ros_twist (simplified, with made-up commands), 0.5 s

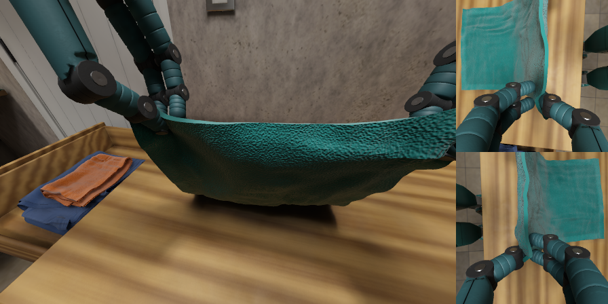R 305 -135 1013, 13 30 -95, 99 -10 11, 0, tips 0 -8 145, 12 4 147, -12 3 147. L 330 85 1010, 7 -31 -95, -99 11 -11, 0, tips 0 10 146, 12 -4 147, -12 -3 147. Base. Head 6 34. Camera 196 9 1060, 82 8 -56, 10 -99 0

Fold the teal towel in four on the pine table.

right_twist: {linear: {x: 0.062, y: -0.007, z: -0.011}, angular: {x: 0.00, y: 0.04, z: 0.00}}
right_gripper: {position: 0.000}
right_thumb: {thumb_x: 0.000, thumb_y: 0.000, thumb_z: 0.000}
right_index: {index_x: 0.000, index_y: 0.000, index_z: 0.000}
right_middle: {middle_x: 0.000, middle_y: 0.000, middle_z: 0.000}
left_twist: {linear: {x: 0.060, y: -0.007, z: -0.010}, angular: {x: 0.01, y: 0.05, z: 0.00}}
left_gripper: {position: 0.000}
left_thumb: {thumb_x: 0.000, thumb_y: 0.000, thumb_z: 0.000}
left_index: {index_x: 0.000, index_y: 0.000, index_z: 0.000}
left_middle: {middle_x: 0.000, middle_y: 0.000, middle_z: 0.000}
cmd_vel: {linear: {x: 0.000, y: 0.000}, angular: {z: 0.000}}
head: {pan: 0.00, tilt: 0.00}
